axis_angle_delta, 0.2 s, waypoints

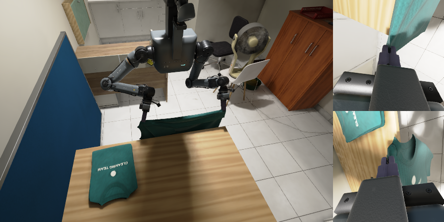R 404 -295 932, 55 -31 -78, -82 -1 -57, 4. L 401 323 932, 57 0 -82, -82 -1 -57, 4. Base. Camera 1142 -273 1838, -65 13 -75, 18 98 1

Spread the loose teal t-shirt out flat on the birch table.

right position: 0.0 0.0 -1.4; rotation: -0.15 -0.29 -0.95 0.1; gripper: 0.0
left position: 0.0 0.0 -1.5; rotation: 0.84 -0.41 -0.34 0.1; gripper: 0.2
base: 0.0 0.0 0.0
